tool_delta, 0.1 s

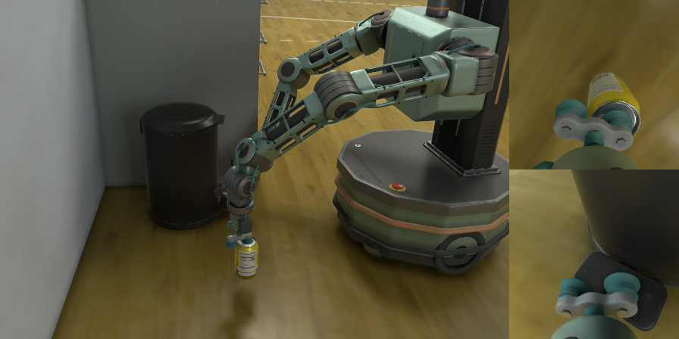R -65 936 1623, -55 66 -52, -69 0 73, 40. L -26 824 1218, -1 100 2, 91 0 42, 0. Camera 982, 1 44 90, 100 -2 0

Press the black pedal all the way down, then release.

R488500506500499500500 L513499453506508494500
